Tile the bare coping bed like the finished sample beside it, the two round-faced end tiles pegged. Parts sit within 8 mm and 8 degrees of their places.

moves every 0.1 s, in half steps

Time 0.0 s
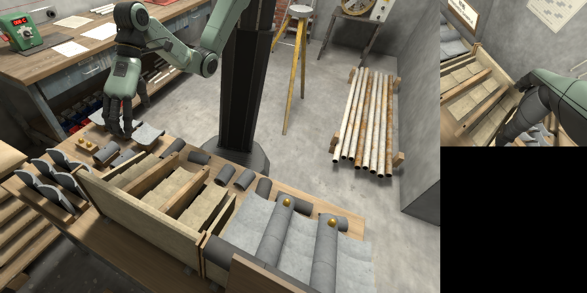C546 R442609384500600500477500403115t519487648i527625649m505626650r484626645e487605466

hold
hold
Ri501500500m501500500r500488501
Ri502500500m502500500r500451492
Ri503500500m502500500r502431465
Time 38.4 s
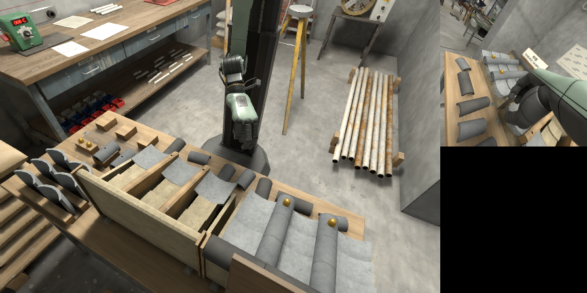C546 R523641394499596470522471407030t519532649i531580650m508581650r487548580e525630516

R498498501 B500500443
B500500440
B500500438
B500500436
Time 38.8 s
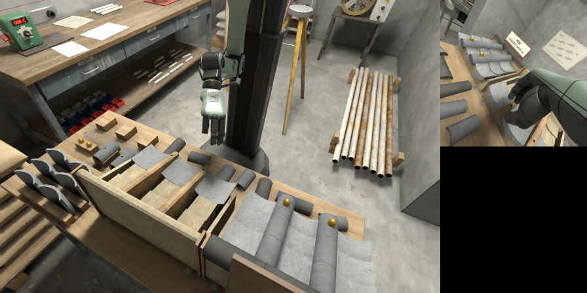C546 R497641399494596471505471404030t519532649i531580650m508581650r487548580e521630518

B500500434
B500500432
B500500431
B500500431
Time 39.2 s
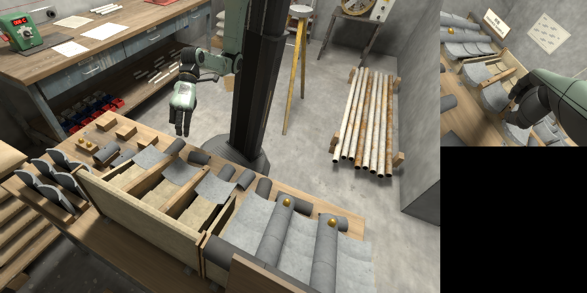C546 R469641410488596473485471405030t519532649i531580650m508581650r487548580e517630521

B500500431
R500500500 B500500431
B500500431
B500500432
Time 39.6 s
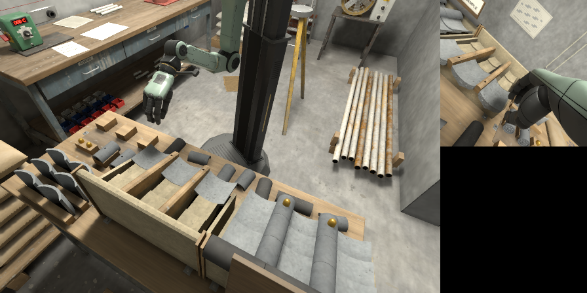C546 R443641427482596476465471411030t519532649i531580650m508581650r487548580e514630525

B500500434
R500500500 B500500435
B500500437
B500500440
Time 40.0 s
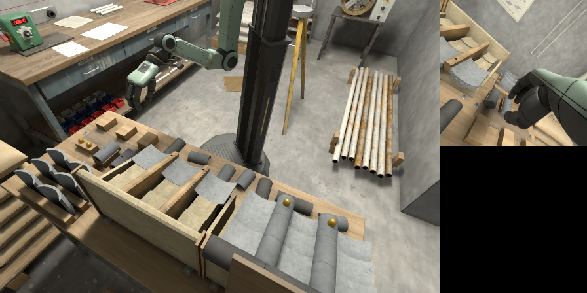C546 R423641447478596480448471420030t519532649i531580650m508581650r487548580e512630530

B500500443
B500500447
B500500450
B500500454
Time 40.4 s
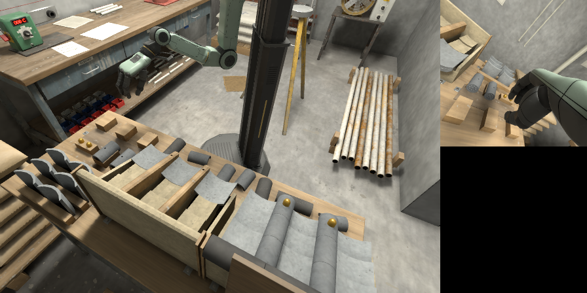C546 R410641467475596484435471430030t519532649i531580650m508581650r487548580e511630533

B500500458
R502500499 B500500462
B500500466
B500500471
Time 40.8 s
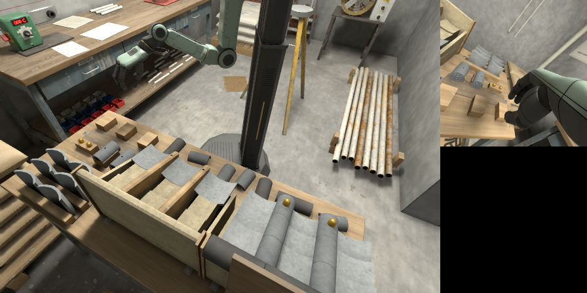C546 R403641481473596487428471437030t519532649i531580650m508581650r487548580e511630536

B500500476
B500500482
B500500487
R500500497 B500500492
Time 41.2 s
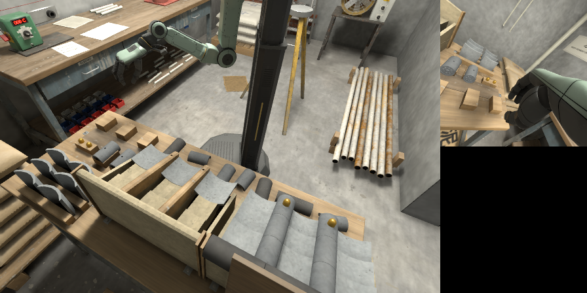C546 R399641490473596489423471442030t519532649i531580650m508581650r487548580e511630538

hold
B506500499
B516500500
B527500501
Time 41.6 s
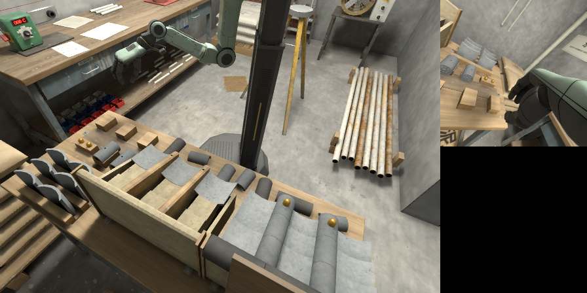C546 R397641491472595489423471443030t519532649i531580650m508581650r487548580e508630538

B537500501
B545500501
B551500501
B555500501
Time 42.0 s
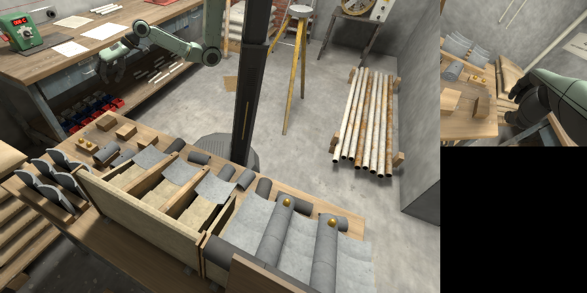C546 R377641492472595489423471443030t519532649i531580650m508581650r487548580e489630540

B557500500
B556500500
B552500501
B546500501
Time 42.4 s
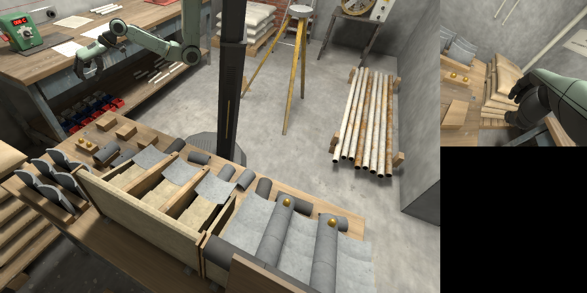C546 R352642494473596489423472443030t519532649i531580650m508581650r487548580e465630541

B539500500
B530500500
B519500500
B508500500
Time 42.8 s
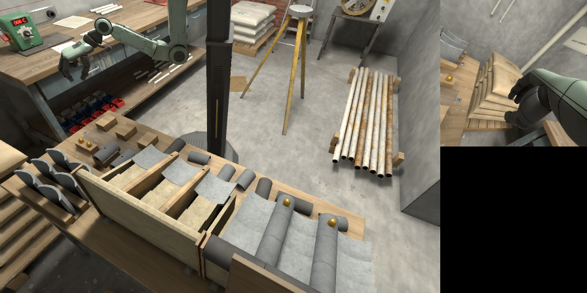C546 R339642495473596489423472443030t519532649i531580650m508581650r487548580e451630542

B501500503
B499500509
B500500516
B500500523
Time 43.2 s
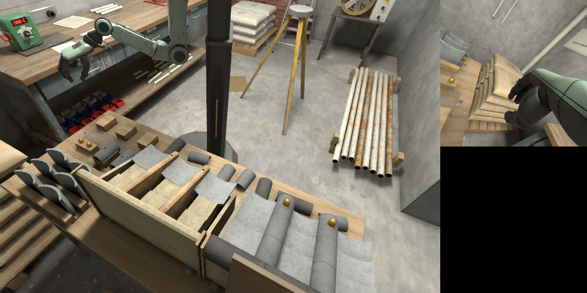C546 R341641492473595488425471441030t519532649i531580650m508581650r487548580e451630542

B500500529
B500500535
R503498498500498500500 B500500540
B500500545
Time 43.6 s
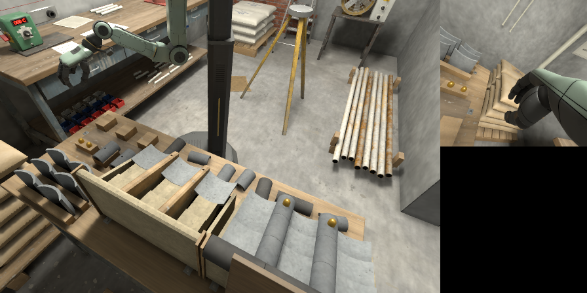C546 R346641478474596486432471433030t519532649i531580650m508581650r487548580e451630539

B500500550
B500500555
B500500559
R502500499 B500500562
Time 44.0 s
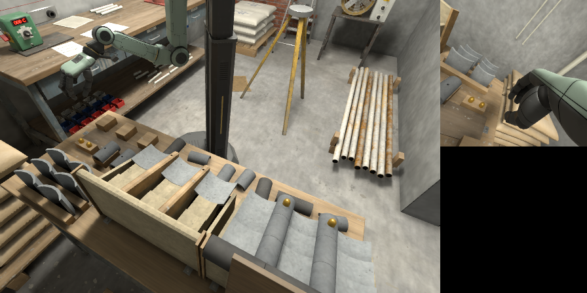C546 R358641457477596481444472422030t519532649i531580650m508581650r487548580e451630535

B500500564
B500500566
B500500567
B500500567
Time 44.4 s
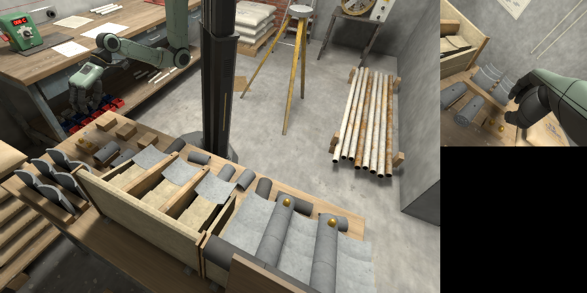C546 R378641436481596477461472412030t519532649i531580650m508581650r487548580e453630531

B500500567
B500500567
B500500565
B500500563
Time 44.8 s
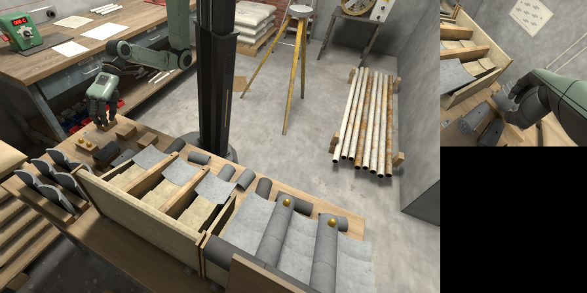C546 R402641418486596474480472406030t519532649i531580650m508581650r487548580e456630527

B500500560
B500500557
B500500553
B500500548
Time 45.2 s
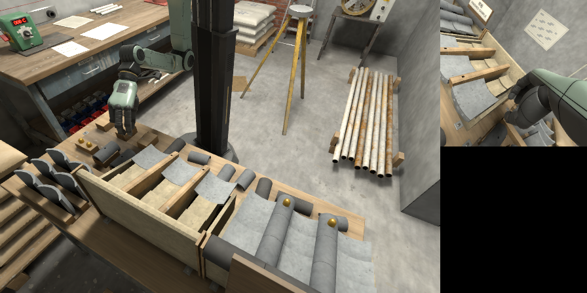C546 R425641407491596472497472404030t519532649i531580650m508581650r487548580e459630524

B500500543
B500500537
R498500501 B500500532
B500500526
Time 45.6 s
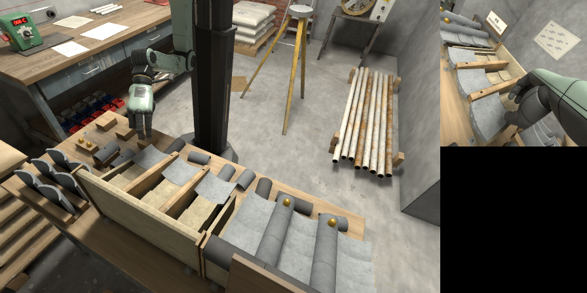C546 R441641403495596471508472404030t519532649i531580650m508581650r487548580e461630522

B500500520
B500500512
R498500501 B500500506
hold
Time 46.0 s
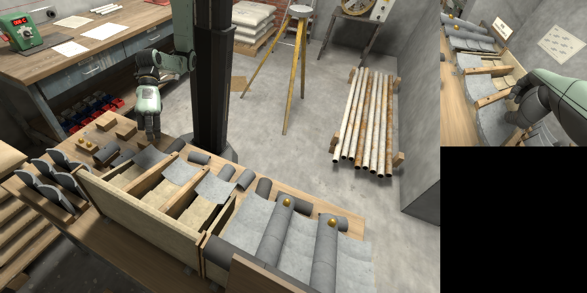C546 R447641401496596471512472405030t519532649i531580650m508581650r487548580e462630522

hold
R486502501502502499500
R467504499502506499500
R442506498503510498500
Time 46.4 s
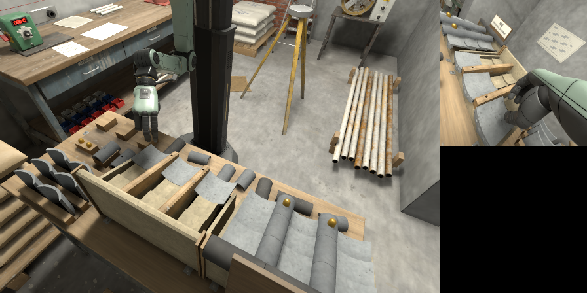C546 R443642401496596472510472404030t519532649i531580650m508581650r487548580e462630521

R419510497506514498500
R403512496508518497500
R399512497509518496500
R397512498509518499500
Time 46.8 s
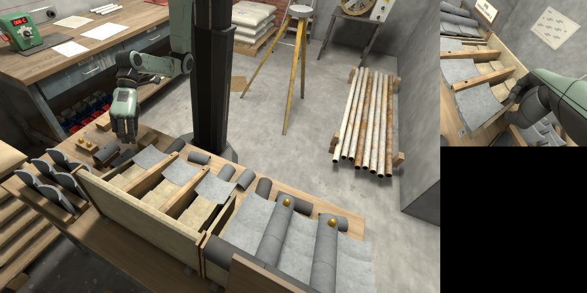C546 R423645401496597477498477403030t519532649i531580650m508581650r487548580e457630514

R397512498509520499500
R397512498508520497500
R399512497508520497500
R400514499509520499500
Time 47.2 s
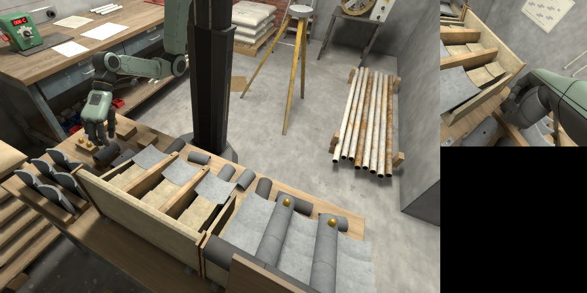C546 R401647401496599484483484403030t519532649i531580650m508581650r487548580e449628506

R400516499509518499500
R398518500509518499500
R398520500510520497500
R401524500509520496500
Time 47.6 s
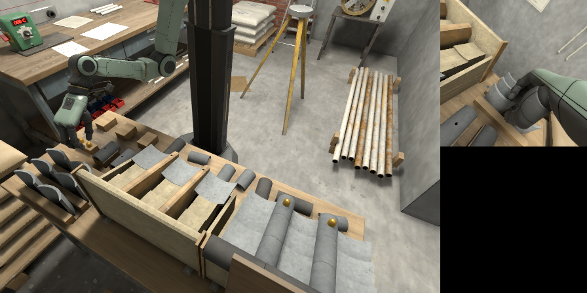C546 R378652401497600492469492405030t519532649i531580650m508581650r487548580e438623497

R401528500508520497500
R407534501509518499500
R417538501507516500500
R438532500504512499500
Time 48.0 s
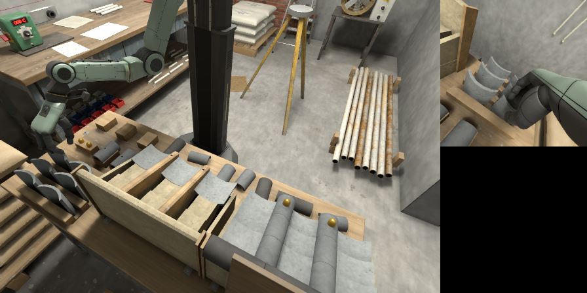C546 R357659402500600499456499410030t519532649i531580650m508581650r487548580e427617491

R462522498503508500500
R482510499
hold
hold
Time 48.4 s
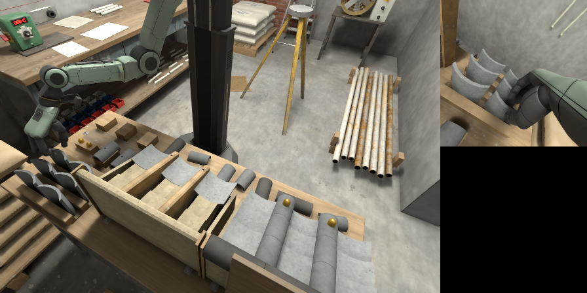C546 R352662402500600500453500412030t519532649i531580650m508581650r487548580e424616489

hold
R500500500
hold
R500504500t500504500i500497500m500497500
R500510500t500505500i500496500m500495500
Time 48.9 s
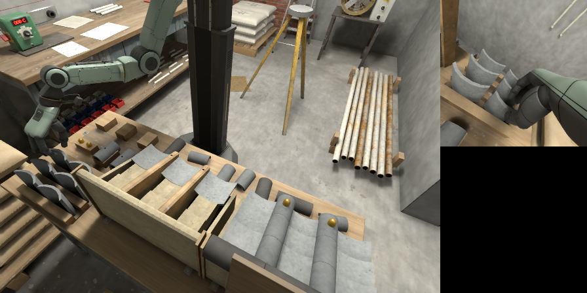C546 R352662402500600500453500412028t519533649i531580650m508580650r487548580e424616489

R500518500t500505500i500495500m500495500
R500526500t500504500i500495500m500495500
R501526502t500504500i500495500m500495500
R500518500t500504500i500495500m500495500
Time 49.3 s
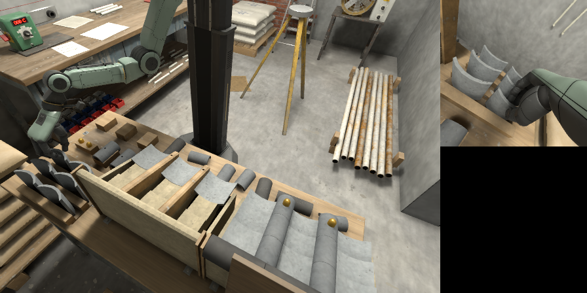C546 R352667402500600500453500412016t520539649i531573650m508573650r487548580e425616489

R500510500t500504500i500495500m500495500
Rt500504500i500495500m500495500
Rt500499500i500495500m500495500
Rt500499500i500495500m500495500
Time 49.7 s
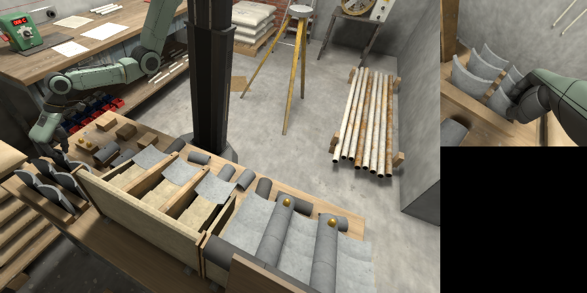C546 R352669402500600500453500412007t520541649i531567650m508568650r487548580e425616489

Rt500502499i500499499m500499499
Rt501513497i499497499m500497498r500500498
Rt502521493i498494497m499494496r500500496
Rt502523492i497490496m499490495
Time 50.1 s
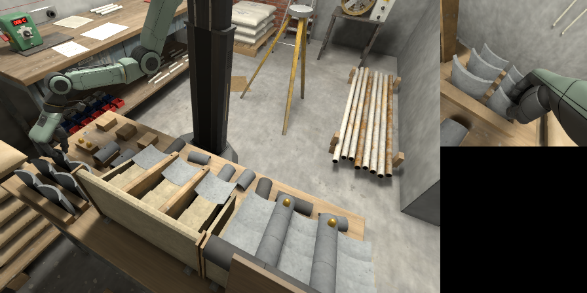C546 R352669402500600500453500412004t520543648i531567650m508567650r487548578e425616489

Rr500500496
R500494500i498489496r500500497
R500484500r500500497
R500464500r500501497
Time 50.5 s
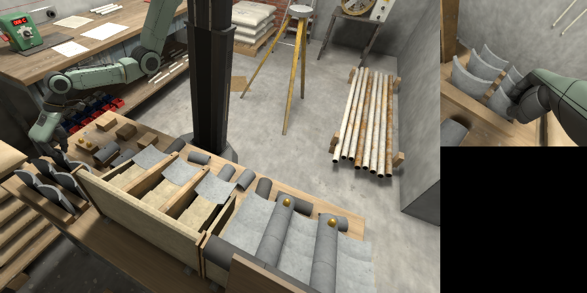C546 R352667402500600500453500412003t519544648i531566650m508566650r487548574e425616489

R500440500
R502416503494500505500i498490496r500501497
R506402508484502509500
R516400518479502513500r500501497
